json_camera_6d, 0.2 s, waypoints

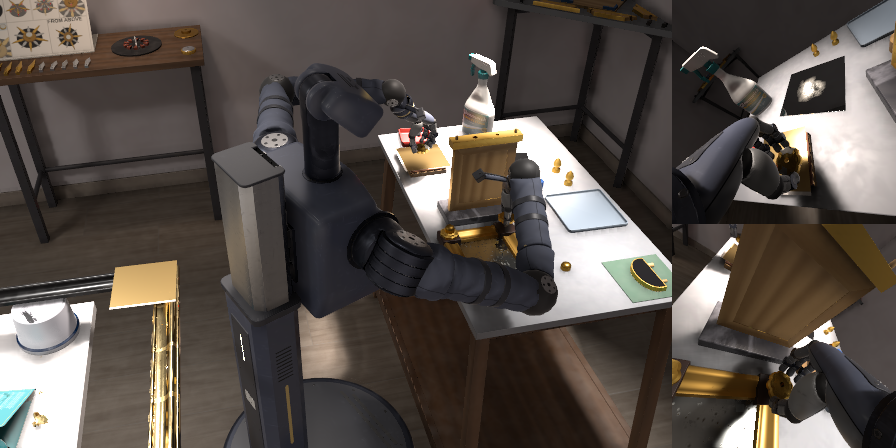R 445 -24 1792, 2 80 60, 19 -60 78, 40, tips 15 20 124, 21 75 126, 4 75 125, -12 69 121, -28 72 109. L 251 -228 2012, 2 80 60, -83 35 -43, 40, tips 16 -20 124, 21 -74 125, 4 -75 125, -12 -69 122, -28 -71 109. Base. Camera 1887, -2 -80 -60
{"right": {"position": [0.445, -0.024, 1.792], "rotation": [-0.982, -0.093, 0.162, 0.185, -0.597, 0.780], "gripper": 0.040, "thumb": [0.015, 0.020, 0.124], "index": [0.021, 0.075, 0.126], "middle": [0.004, 0.075, 0.125], "ring": [-0.012, 0.069, 0.121], "little": [-0.028, 0.072, 0.109]}, "left": {"position": [0.251, -0.228, 2.012], "rotation": [0.557, 0.491, -0.670, -0.830, 0.350, -0.434], "gripper": 0.040, "thumb": [0.016, -0.020, 0.124], "index": [0.021, -0.074, 0.125], "middle": [0.004, -0.075, 0.125], "ring": [-0.012, -0.069, 0.122], "little": [-0.028, -0.071, 0.109]}, "base": [0.000, 0.000, 0.000]}

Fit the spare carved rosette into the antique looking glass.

{"right": {"position": [0.445, -0.022, 1.794], "rotation": [-0.982, -0.093, 0.162, 0.185, -0.597, 0.780], "gripper": 0.025, "thumb": [0.016, 0.034, 0.121], "index": [0.020, 0.066, 0.124], "middle": [0.004, 0.071, 0.124], "ring": [-0.012, 0.069, 0.121], "little": [-0.028, 0.072, 0.109]}, "left": {"position": [0.251, -0.228, 2.011], "rotation": [0.557, 0.491, -0.670, -0.830, 0.350, -0.434], "gripper": 0.025, "thumb": [0.017, -0.035, 0.121], "index": [0.021, -0.065, 0.124], "middle": [0.005, -0.071, 0.124], "ring": [-0.012, -0.069, 0.122], "little": [-0.028, -0.071, 0.109]}, "base": [0.000, 0.000, 0.000]}
